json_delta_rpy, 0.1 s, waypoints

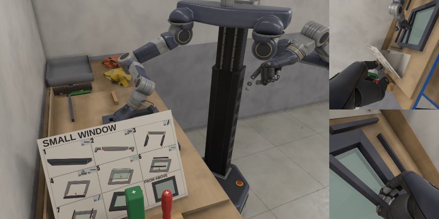R 542 -232 44, -14 -12 -98, 89 -45 -7, 6, tips 15 36 124, 23 58 125, 5 57 125, -10 43 56, -22 42 51. L 400 302 330, 42 8 -90, -47 87 -14, 0, tips 33 -78 95, 29 -110 121, 6 -40 64, -10 -38 58, -22 -37 54. Base. Camera 1279 430 749, -73 -45 -51, -52 85 -1

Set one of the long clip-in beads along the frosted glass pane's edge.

{"right": {"position": {"x": -0.2, "y": 0.0, "z": -2.0}, "rotation": {"roll": 0.1, "pitch": 0.0, "yaw": 0.0}, "grip": 0.15, "thumb": {"thumb_x": -0.2, "thumb_y": -4.9, "thumb_z": -0.4}, "index": {"index_x": 0.0, "index_y": 5.3, "index_z": 0.1}, "middle": {"middle_x": 0.0, "middle_y": 4.9, "middle_z": -0.2}, "ring": {"ring_x": -0.1, "ring_y": 0.2, "ring_z": -0.1}, "little": {"little_x": 1.1, "little_y": -1.7, "little_z": 1.6}}, "left": {"position": {"x": 0.3, "y": -0.5, "z": 0.2}, "rotation": {"roll": 0.1, "pitch": 0.0, "yaw": 0.1}, "thumb": {"thumb_x": 0.4, "thumb_y": -0.2, "thumb_z": 0.2}, "index": {"index_x": 0.1, "index_y": -0.5, "index_z": 0.1}, "middle": {"middle_x": 0.0, "middle_y": 0.2, "middle_z": 0.6}, "ring": {"ring_x": 0.0, "ring_y": -0.1, "ring_z": -0.2}, "little": {"little_x": 0.2, "little_y": 0.0, "little_z": 0.0}}, "base": {"forward": 0.1, "left": 0.0, "turn_left": 0.0}}
